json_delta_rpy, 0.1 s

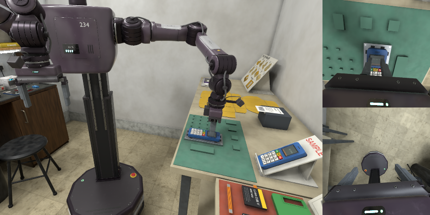R 370 -62 1058, 0 0 -100, 0 -100 0, 110. L 357 545 891, 0 0 -100, 90 -43 0, 24. Base. Camera 947 221 1276, -90 15 -40, 16 99 2

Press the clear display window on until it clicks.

{"left": {"position": {"x": 0.3, "y": 0.1, "z": 1.6}}}
